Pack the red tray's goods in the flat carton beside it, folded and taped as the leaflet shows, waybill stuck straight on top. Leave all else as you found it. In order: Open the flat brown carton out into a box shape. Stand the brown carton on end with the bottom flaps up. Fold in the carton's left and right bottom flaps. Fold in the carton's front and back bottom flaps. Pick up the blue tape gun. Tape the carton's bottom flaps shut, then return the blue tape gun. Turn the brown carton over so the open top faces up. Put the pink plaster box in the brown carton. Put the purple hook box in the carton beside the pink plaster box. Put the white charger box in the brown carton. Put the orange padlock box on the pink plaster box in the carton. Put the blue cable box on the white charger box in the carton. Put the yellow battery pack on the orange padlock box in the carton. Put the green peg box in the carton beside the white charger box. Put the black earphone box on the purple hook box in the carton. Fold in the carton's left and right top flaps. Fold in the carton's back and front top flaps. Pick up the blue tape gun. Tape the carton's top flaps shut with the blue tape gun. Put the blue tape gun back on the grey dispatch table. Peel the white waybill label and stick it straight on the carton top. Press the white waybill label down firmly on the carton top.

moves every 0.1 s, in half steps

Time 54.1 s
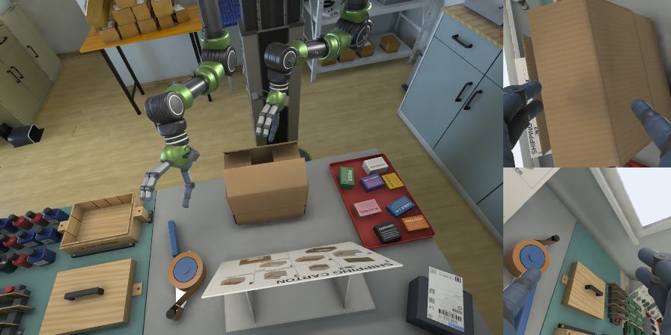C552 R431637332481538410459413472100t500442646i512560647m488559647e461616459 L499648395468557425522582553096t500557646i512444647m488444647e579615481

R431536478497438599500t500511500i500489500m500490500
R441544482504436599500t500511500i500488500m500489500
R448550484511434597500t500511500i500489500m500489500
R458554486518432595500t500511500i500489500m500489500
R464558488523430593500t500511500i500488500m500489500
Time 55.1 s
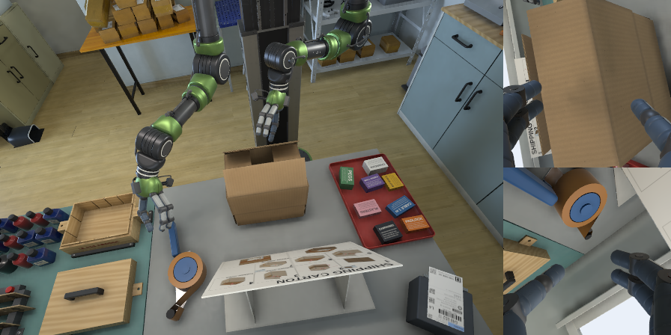C552 R416663326517564425591460487049t500467646i512534647m488534647e456615446 L499648395468557425522582553096t500557646i512444647m488444647e579615481

R496592494550426570500t500501500i500497500m500498500
R498594495550430562500t500505499i500495499m500495499
R499588497547436554500t500497500i500499500m500499500
R501570498539450541500t500498500
R502550501528464529500m500501500
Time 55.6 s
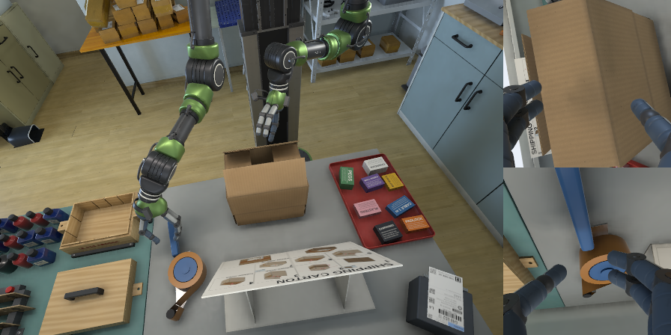C552 R415682326513590459597497525044t500469645i512530646m488530646e453612434 L499648395468557425522582553096t500557646i512444647m488444647e579615481

R501528503517480517500
Ri500501500
hold
R500498500500500500500
hold
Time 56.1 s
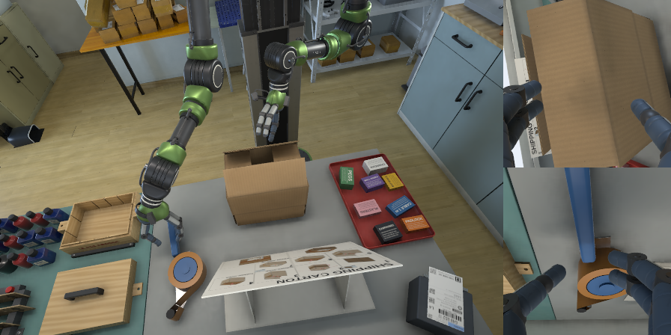C552 R415684326511593464595500531046t500468645i512531646m488531646e452611431 L499648395468557425522582553096t500557646i512444647m488444647e579615481

hold
R502506501
R504516501
R505530498500502500500
R506542496
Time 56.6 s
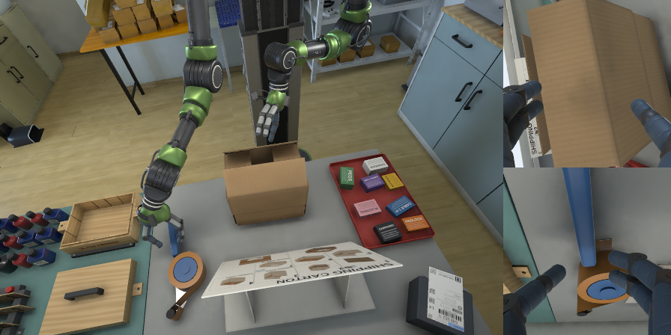C552 R416688325511593464595500530046t500468645i512531646m488531646e452611430 L499648395468557425522582553096t500557646i512444647m488444647e579615481

R506550494
R506552494500502500500
R506546496
R505538498
R503526499
